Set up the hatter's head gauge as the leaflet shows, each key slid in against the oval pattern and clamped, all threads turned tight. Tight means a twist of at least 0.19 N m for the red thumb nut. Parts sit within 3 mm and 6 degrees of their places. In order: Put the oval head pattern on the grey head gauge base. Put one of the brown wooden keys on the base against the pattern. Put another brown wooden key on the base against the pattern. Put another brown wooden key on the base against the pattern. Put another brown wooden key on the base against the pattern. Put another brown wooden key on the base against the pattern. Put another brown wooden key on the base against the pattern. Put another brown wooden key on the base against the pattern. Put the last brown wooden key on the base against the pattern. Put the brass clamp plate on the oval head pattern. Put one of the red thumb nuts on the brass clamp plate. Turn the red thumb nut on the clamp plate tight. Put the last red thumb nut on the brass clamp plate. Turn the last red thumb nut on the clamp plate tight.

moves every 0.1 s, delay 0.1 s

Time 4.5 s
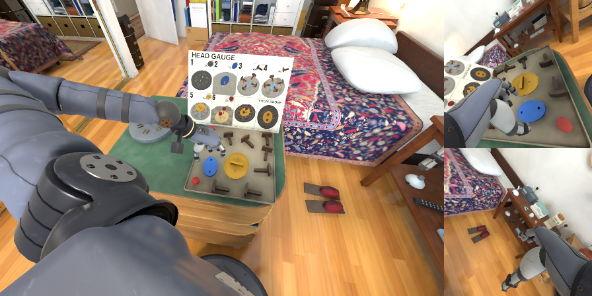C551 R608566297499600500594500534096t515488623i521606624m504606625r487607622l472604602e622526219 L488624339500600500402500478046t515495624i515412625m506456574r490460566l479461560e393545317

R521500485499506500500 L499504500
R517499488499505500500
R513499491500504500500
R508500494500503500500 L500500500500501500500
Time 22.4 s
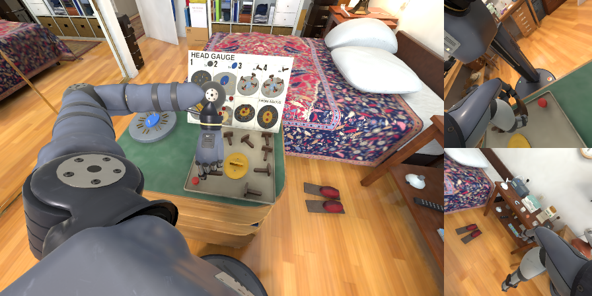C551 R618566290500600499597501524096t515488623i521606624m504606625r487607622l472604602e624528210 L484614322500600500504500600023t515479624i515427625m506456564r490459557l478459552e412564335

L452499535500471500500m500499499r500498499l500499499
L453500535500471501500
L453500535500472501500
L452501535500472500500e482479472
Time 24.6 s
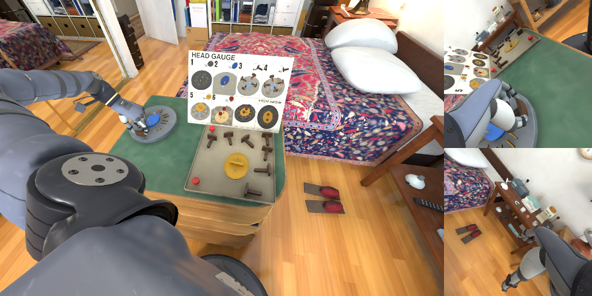C551 R618566290500600499597500524096t515488623i521606624m504606625r487607622l472604602e625528210 L414626372500600500401500517023t515479624i515427625m506455562r490457556l478458551e389544310

L500506500
L500507501
L500506502
L501504503
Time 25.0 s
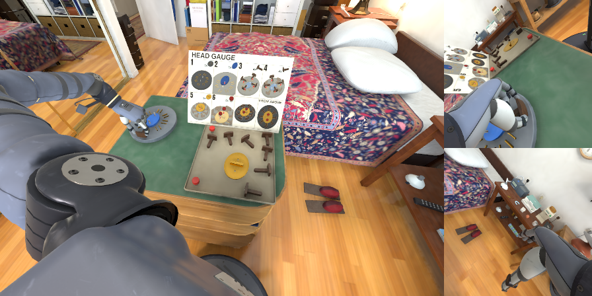C551 R618566290500600499597500524096t515488623i521606624m504606625r487607622l472604602e625528210 L414628372500600500401500517023t515479624i515427625m506455562r490457556l478458551e389545311

L501502505
L501500505
hold
L500500501
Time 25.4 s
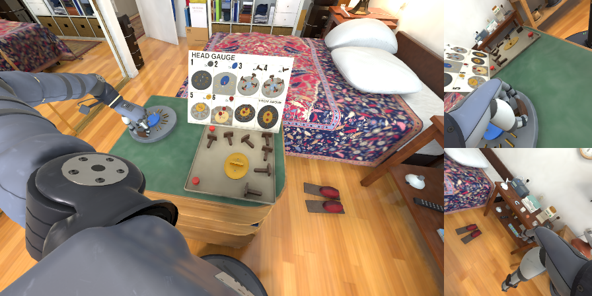C551 R618566290500600499597500524096t515488623i521606624m504606625r487607622l472604602e625528210 L415629374500600500401500517023t515479624i515427625m506455562r490457556l478458551e390546313

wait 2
Lt501492499i501508499
L500500500500499500500t500497500i500503500
Lt500501500i500499500
L500499500500501500500t500502500i500498500
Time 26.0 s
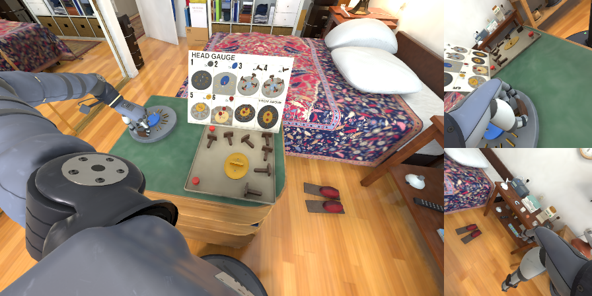C551 R618566290500600499597500524096t515488623i521606624m504606625r487607622l472604602e625528210 L415629374500600500401500517024t515480624i515427625m506455562r490457556l478458551e390546313

L500498500t500503500i500497500
L500497500t500504500i500496500
L500492499t500504500m500501505r500502504l500502504
L501484499t500503500i500497500m500502507r500501504l500501503
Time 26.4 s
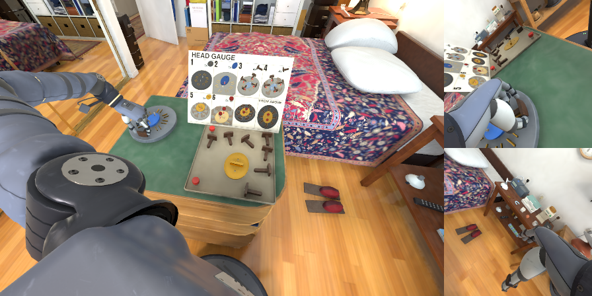C551 R618566290500600499597500524096t515488623i521606624m504606625r487607622l472604602e625528210 L415628374500600500402500517029t515483624i515423625m506455562r490457556l478458551e390546313

L508473499t500502500m500501508r500502507l501502506
L518466498m500500506l501500503
L536472495500501500500m500500505r500500504l500500503
L551484492r500500502l500500502
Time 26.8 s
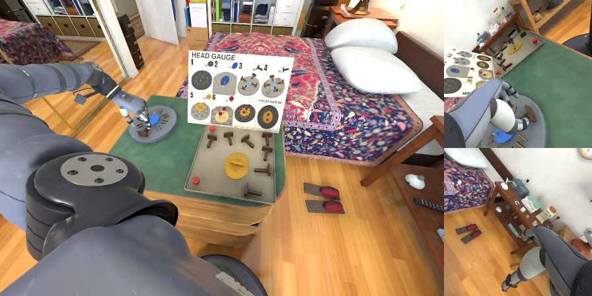C551 R618566290500600499597500524096t515488623i521606624m504606625r487607622l472604602e625528210 L418618374500600500402500517033t515486624i515421625m506456571r490460563l479460556e389543309

L558493492500502500500r500500502
L560498492
L560500492500501499500r500500501l500500501
L560500492500502499500
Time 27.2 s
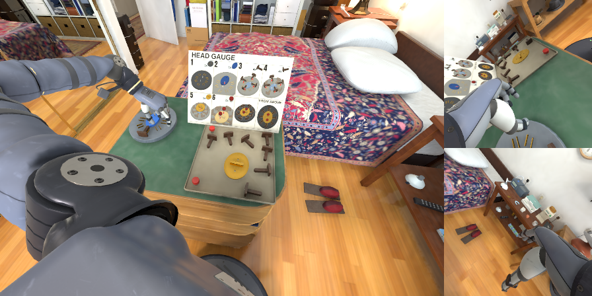C551 R618566290500600499597500524096t515488623i521606624m504606625r487607622l472604602e625528210 L443613371499600500402499520033t515486624i515420625m506457574r490459565l478460558e389543311

L560499492
L560500492500501500500l501501501
L560500491500501500500
L560499492500502499500
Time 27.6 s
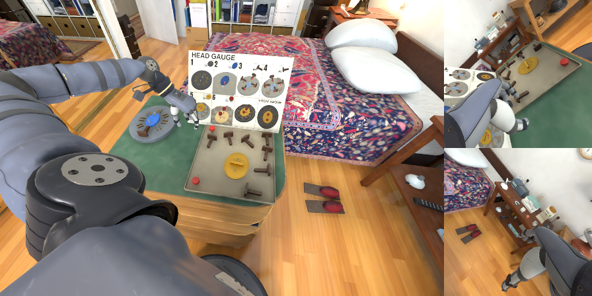C551 R618566290500600499597500524096t515488623i521606624m504606625r487607622l472604602e625528210 L469613368499600500402499522033t515486624i515420625m506457574r490459566l478461559e395550319

L560499492
L560500492500501499500
L560500492501502500500
L560499492e541518526
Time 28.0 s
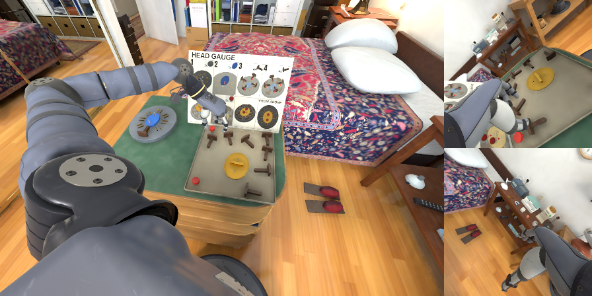C551 R618566290500600499597500524096t515488623i521606624m504606625r487607622l472604602e625528210 L496613365500600499403500524033t515486624i515420625m506457574r490459566l479461560e407561331

L560499491500501499500
L559500491500502499500
L559503491
L557506492501501500500
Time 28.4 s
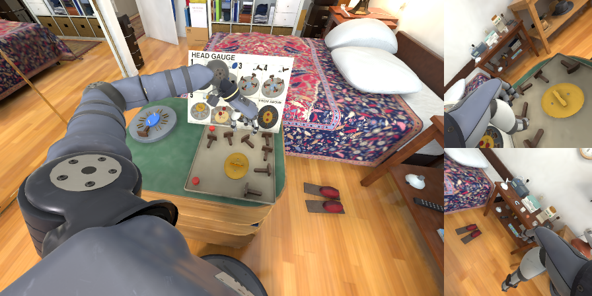C551 R618566290500600499597500524096t515488623i521606624m504606625r487607622l472604602e625528210 L522613361500600500404500527033t515486624i515420625m506457574r490459566l479461560e426569342

L547514494501501500500
L534523495
L518523497
L505518499500500499500e504505499
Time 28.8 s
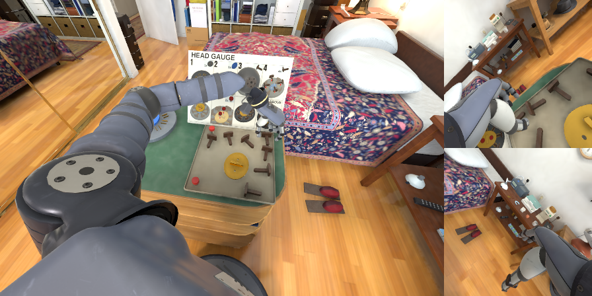C551 R618566290500600499597500524096t515488623i521606624m504606625r487607622l472604602e624528210 L543619359499600500404499528033t515486624i515420625m506457574r490459566l479461560e445575347

L500511500
L499505500
L500502500
hold
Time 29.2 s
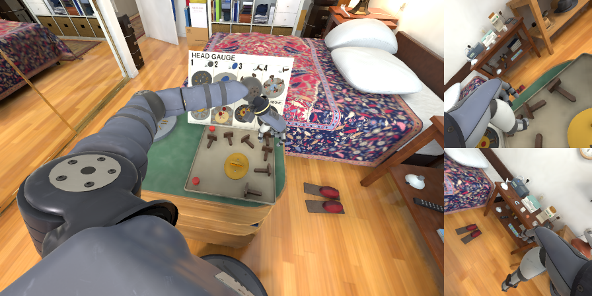C551 R618567290500600499597500524096t515488623i521606624m504606625r487607622l472604602e625528210 L545625358500600500404500528033t515486624i515420625m506457574r490459566l479461560e446577346

hold
L499500500
hold
hold
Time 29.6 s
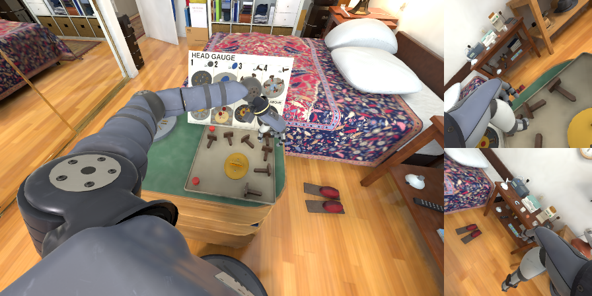C551 R618567290500600499597500524096t515488623i521606624m504606625r487607622l472604602e625528210 L544625359500600500404500528033t515486624i515420625m506457574r490459566l479461560e446577346

hold
L500507500
L500514500500501500500
L500517500
L500515500
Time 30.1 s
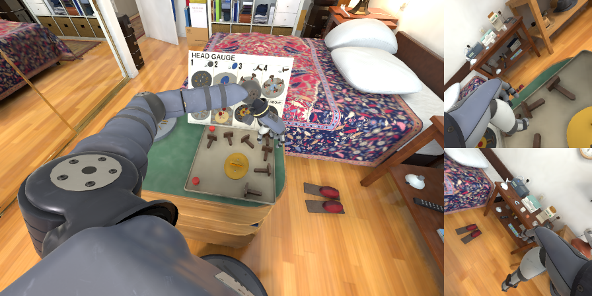C551 R618567290500600499597500524096t515488623i521606624m504606625r487607622l472604602e625528210 L544628359500600500404500529033t515486624i515420625m506457574r490459566l479461560e447578346

L499511499
L499505499
L500501500
hold
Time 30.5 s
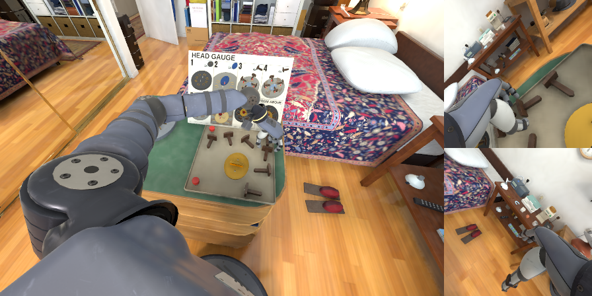C551 R618567290500600499597500524096t515488623i521606624m504606625r487607622l472604602e625528210 L544633358500600500404500529033t515486624i515420625m506457574r490459566l479461560e447580345

hold
L500500500t500496500i500504500
L500500500500499500500t500495500i500505500
Lt500495500i500505500
Lt500496500i500505500
Lt500496500i500504500
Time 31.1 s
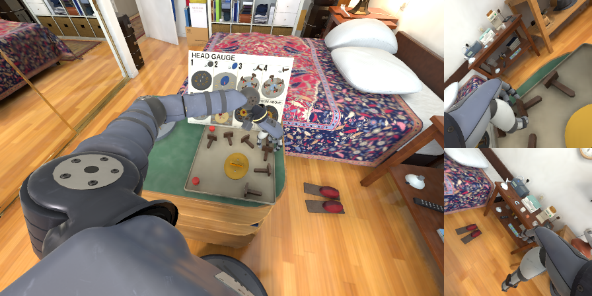C551 R618567290500600499597500524096t515488623i521606624m504606625r487607622l472604602e625528210 L544633359500600500404500528026t515482624i515425625m506457574r490459566l479461560e447580345

Lt500501500i501500500
Lt501496499i501504499l500500499
Lt501492499i501508499m500500497r500500497l500500498
Lt501488498i501511498l501500497
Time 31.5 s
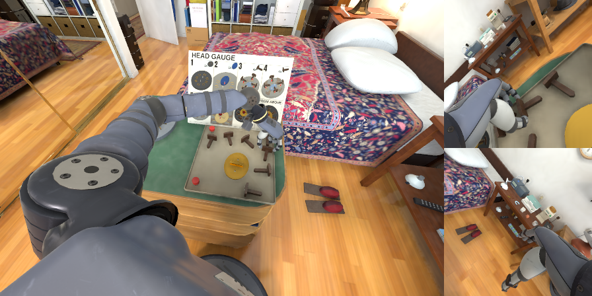C551 R618567290500600499597500524096t515488623i521606624m504606625r487607622l472604602e625528210 L544633359500600500404500528024t515481624i516427625m506457574r490460566l479461559e447580345

Lm500500497r500500497
L500499500t501488498i501511498m500500497r500500497l501499497
L500497500m500500497r500500497
L500491500500501500500m500500497r500500497l500500498
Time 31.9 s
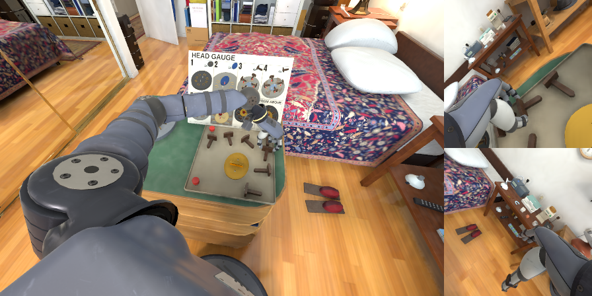C551 R618567290500600499597500524096t515488623i521606624m504606625r487607622l472604602e625528210 L544633359500600500404500528023t515480624i516427625m506457570r490460561l479461556e447580345

L499483500m500500497r500500497l500500498
L497470500
L492460502500498500500m500500497r500499498l500499498
L475463508500491500500e472479500
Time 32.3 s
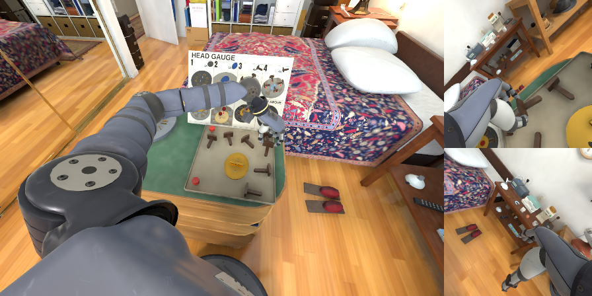C551 R618567290500600499597500524096t515488623i521606624m504606625r487607622l472604602e624528210 L543623359500600500404500529023t515480624i515427625m506456566r490460558l479460553e446577346

L457474513500485500500
L445486517500482500500m500499498r499499498l500499499
L442495518499482500500
L442500518499481500500
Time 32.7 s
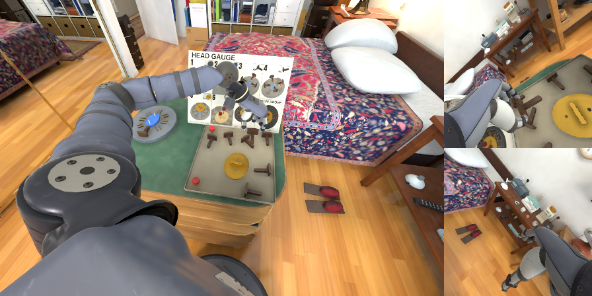C551 R618566290500600499597500524096t515488623i521606624m504606625r487607622l472604602e625528210 L524613365500600500400500506023t515480624i515427625m506456563r490458557l479459552e429569343

L443501517500481501500
L442500517500481501500
L442500518500481500500
L442500518500481500500
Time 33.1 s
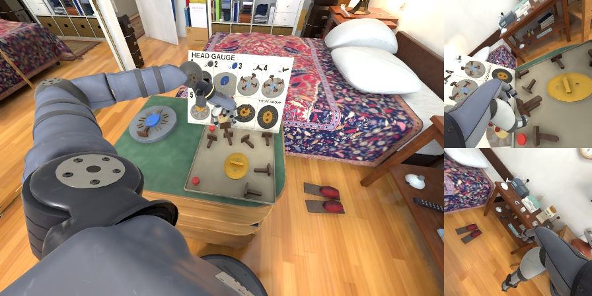C551 R618566290500600499597500524096t515488623i521606624m504606625r487607622l472604602e624528210 L498613372500600500403500477023t515480624i515427625m506455563r490458556l478459551e407561332

L442500518500481500500
L442500518500481501500
L442500518500480501500e480479473
L442500518500480500500e482483473
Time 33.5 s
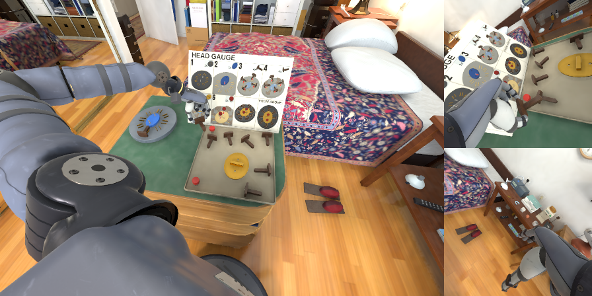C551 R618566290500600499597500524096t515488623i521606624m504606625r487607622l472604602e625528210 L473613380500600500413500450023t515480624i515427625m506455563r490458556l478459551e394549319

L442500518500481500500
L442500518500481500500
L442501518500481501500
L442500518500481501500
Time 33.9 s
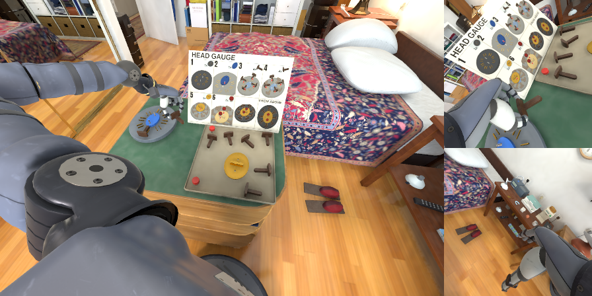C551 R618566290500600499597500524096t515488623i521606624m504606625r487607622l472604602e625528210 L447613387500600500432500427023t515480624i515427625m506455563r490458556l478459551e388542308

L443500518500481500500
L442500518500481500500
L442500518500480501500
L443502518500480501500
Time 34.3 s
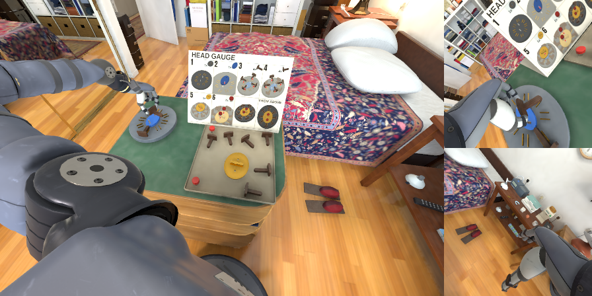C551 R618566290500600499597500524096t515488623i521606624m504606625r487607622l472604602e625528210 L421613395500600500456500410023t515480624i515427625m506455563r490458556l478459551e386538303

L444507517500482500500
L455516514500485500500
L468524510500489501500
L483524505500494501500
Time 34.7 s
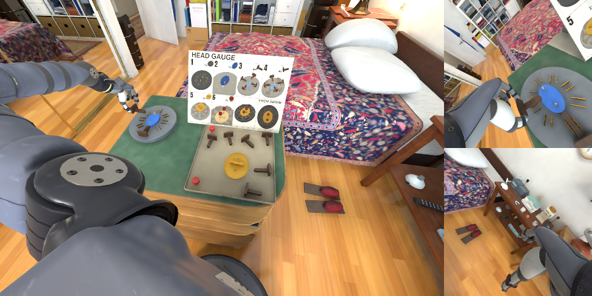C551 R618566290500600499597500524096t515488623i521606624m504606625r487607622l472604602e625528210 L400618401501600499480499402023t515479624i515427625m506455563r490458556l478459551e387540304

L494519502
L499511500
L501505499
hold
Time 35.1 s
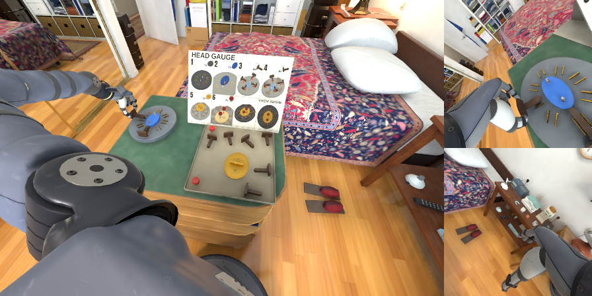C551 R618566290500600499597500524096t515488623i521606624m504606625r487607622l472604602e625528210 L396625402500600499483500401023t515480624i515427625m506455563r490458556l478459551e388542307

hold
hold
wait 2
L500503500
L499506499501499500500
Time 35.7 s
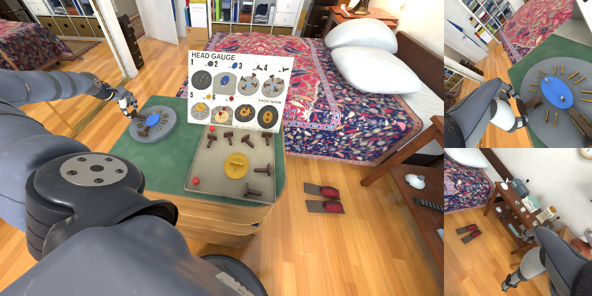C551 R618566290500600499597500524096t515488623i521606624m504606625r487607622l472604602e625528210 L397625402500600500483500401023t515479624i515427625m506455563r490458556l478459551e388542308

L501507499
L502506499
L504504499
L505501499
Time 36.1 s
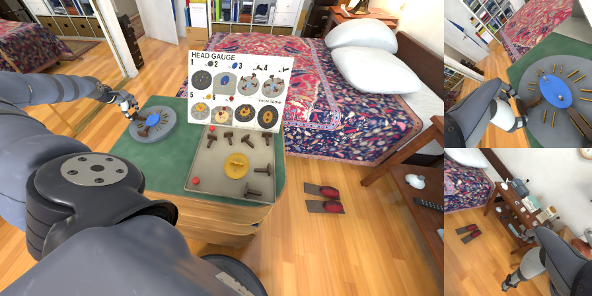C551 R618566290500600499597500524096t515488623i521606624m504606625r487607622l472604602e625528210 L397628402500600500484500401023t515479624i515427625m506455563r490458556l478459551e388543308

L505500499
hold
L501499500
hold
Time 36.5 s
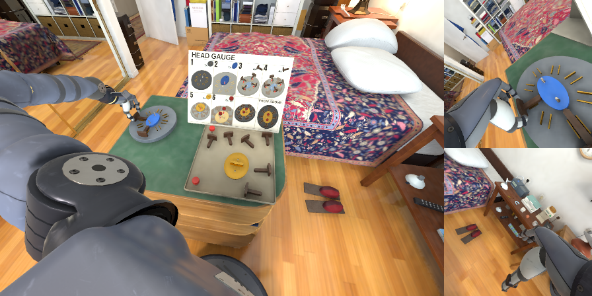C551 R618566290500600499597500524096t515488623i521606624m504606625r487607622l472604602e625528210 L399629402500600501484500401023t515480624i515427625m506455563r490458556l478459551e388542308

hold
L500500500500499500500t501491499i501508499r500499500
Lt500497500i500503500
Lt500501500i500499500r500501500
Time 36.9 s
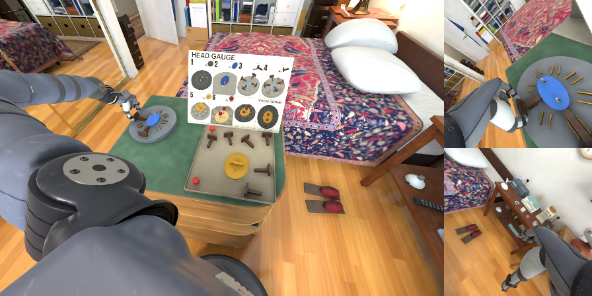C551 R618566290500600499597500524096t515488623i521606624m504606625r487607622l472604602e625528210 L399628402500600500485500401024t515480624i516427625m506455563r490458556l478459551e388542308

L501499500500501500500t500502500i500498500r500501500
Lt500503500i500497500
L500497500t500504500i500496500
L499491500t500504500i500496500m500501505r500501504l500501502
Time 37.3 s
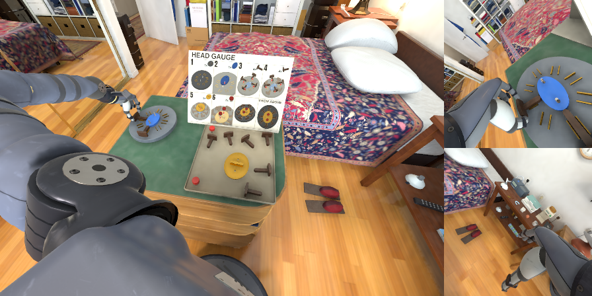C551 R618566290500600499597500524096t515488623i521606624m504606625r487607622l472604602e625528210 L399628402500600500484500401028t515483625i515424625m506455563r490459556l478459551e388542308

L501484499m500502507l500502505
L508474495i500498500m500501508r500501507l500501504
L517467491m500500506
L533472484500499500500m500499504r500500504l501500502
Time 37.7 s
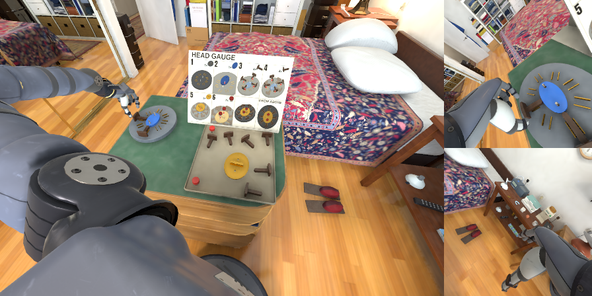C551 R618566290500600499597500524096t515488623i521606624m504606625r487607622l472604602e625528210 L401619400500600501484501401032t515486625i515421625m506457571r490460562l478460556e388539306

L547483477e501478490
L554493474499499500500r500500502e502483494
L555498474499498499500m500500501l500500502e502491499
L554500474e501500502
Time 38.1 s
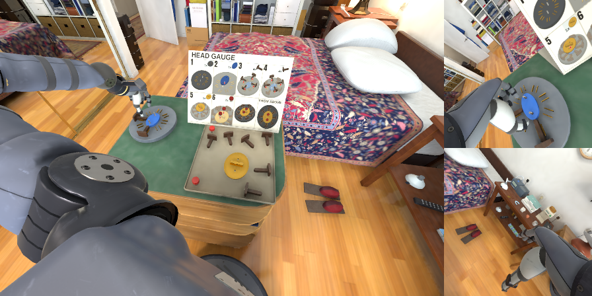C551 R618566290500600499597500524096t515488623i521606624m504606625r487607622l472604602e624528210 L422613391499600500486500401033t515486625i515420625m506456574r490460565l479461557e388530302

L554500474500498499500
L555500473
L555500473500499500500
L555500474500499500500
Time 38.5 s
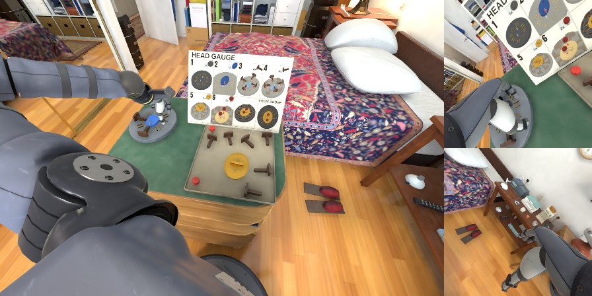C551 R618566290500600499597500524096t515488623i521606624m504606625r487607622l472604602e625528210 L446613379500600500488500401033t515486625i515420625m506456574r490460566l478461559e388532303

L554500474500498500500
L554501474
L555501474499499500500
L555500473499499500500
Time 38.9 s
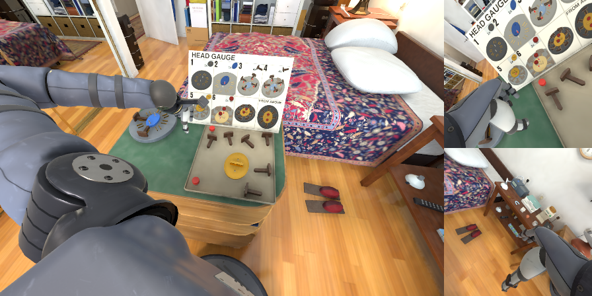C551 R618566290500600499597500524096t515488623i521606624m504606625r487607622l472604602e625528210 L470613368500600501490501400033t515486625i515420625m506456574r490460566l478461559e392543314

L555500473500499500500
L554500474500499500500
L554500474500498500500e556546536
L555500473e565541532
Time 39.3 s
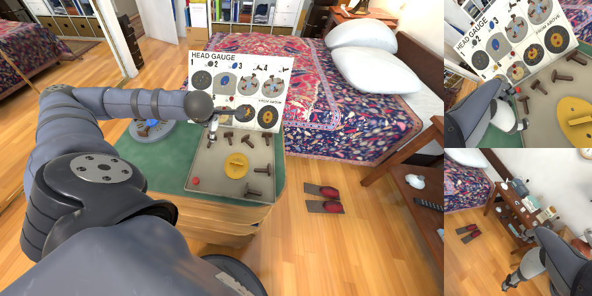C551 R618566290500600499597500524096t515488623i521606624m504606625r487607622l472604602e625528210 L494613357501600500492500400033t515486625i515420625m506456574r490460566l478461559e407564331

L555500473500499501500
L554501473499499501500
L555501473499499500500e572514515
L555502472500499500500e570494514
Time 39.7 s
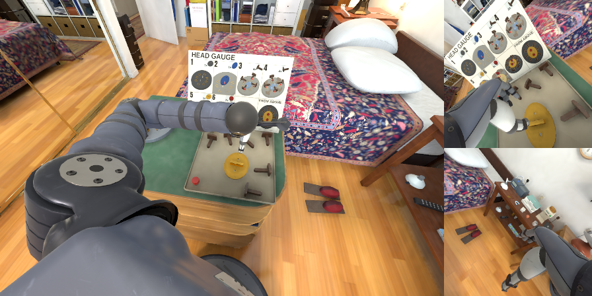C551 R618566290500600499597500524096t515488623i521606624m504606625r487607622l472604602e624528210 L518613345500600500494500400033t515486625i515420625m506456574r490460566l478461559e437580343

L552505474e566483510
L543515479500499500500e552485504
L531523485e536490500
L516523492e519492500
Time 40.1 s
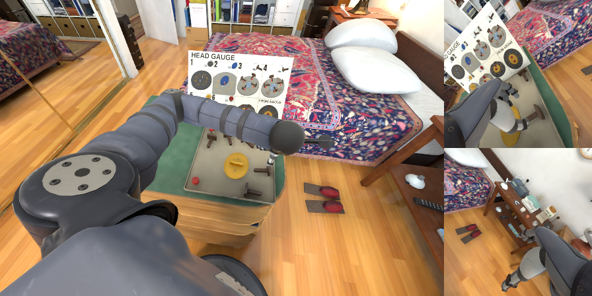C551 R618567290500600499597500524096t515488623i521606624m504606625r487607622l472604602e624528210 L539618336499600500496500400033t515486625i515420625m506456574r490460566l478461559e465576348

L505518497e507493501
L501510499e501496501
L500504500
L500501500
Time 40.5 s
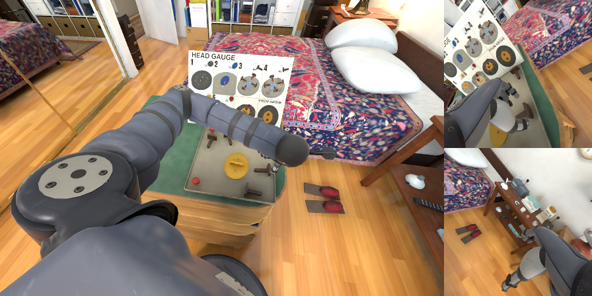C551 R618566290500600499597500524096t515488623i521606624m504606625r487607622l472604602e625528210 L542625334500600500496500400033t515486625i515420625m506456574r490460566l478461559e470573348

hold
hold
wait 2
L500508500
L499515500
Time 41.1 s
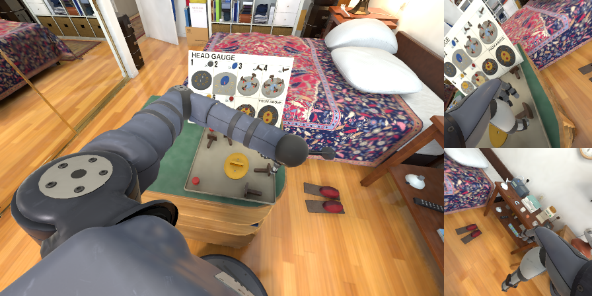C551 R618566290500600499597500524096t515488623i521606624m504606625r487607622l472604602e625528210 L542625334500600500496500400033t515486625i515420625m506456574r490460566l478461559e470574348

L499517500
L499515500
L500510500
L500505500
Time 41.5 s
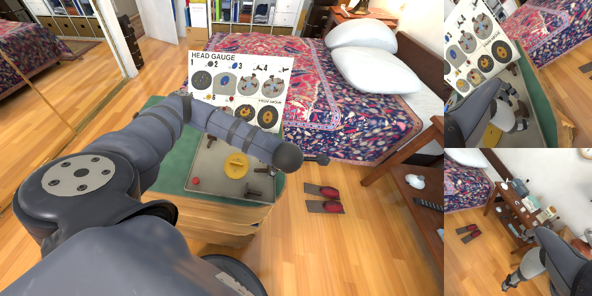C551 R618566290500600499597500524096t515488623i521606624m504606625r487607622l472604602e625528210 L542632334500600500496500400033t515486625i515420625m506456574r490460566l478461559e469577347

L500502500
hold
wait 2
Lt500495500i500505500
hold
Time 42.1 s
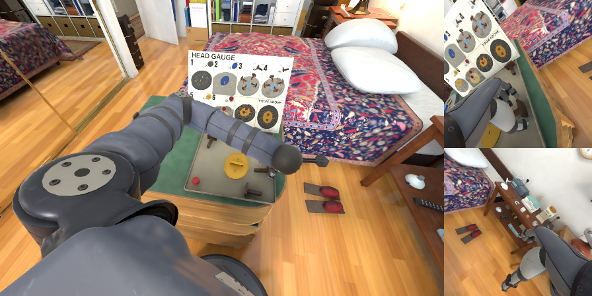C551 R618566290500600499597500524096t515488623i521606624m504606625r487607622l472604602e625528210 L542633334500600500496500400033t515486625i515420625m506456574r490460566l478461559e469578346

Lt500495500i500505500
Lt500496500i500505500
Lt500496500i500505500
Lt500499500i500501500
